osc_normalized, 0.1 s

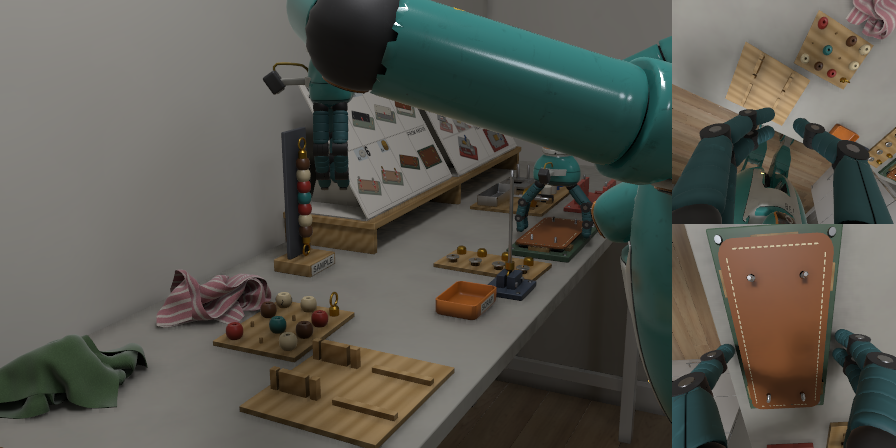R 391 -541 33, 1 1 -100, 100 -2 1, 111, tips 0 -65 145, 12 63 147, -12 63 147. L 486 152 272, 0 0 -100, 42 -91 0, 20, tips 0 19 145, 12 -18 146, -12 -18 147. Base. Camera -17 1016 484, 49 -83 -27, -87 -50 -3

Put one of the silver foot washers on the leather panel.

[-0.001, -0.001, 0.087, 0.000, 0.000, 0.000, -0.77, 0.000, 0.000, 0.000, 0.000, 0.000, 0.000, 0.000, 0.000, 0.000, 0.000, 0.000, 0.000, 0.000, 0.000, 0.000, 0.68, 0.000, 0.000, 0.000, 0.000, 0.000, 0.000, 0.000, 0.000, 0.000, 0.000, 0.000, 0.000]
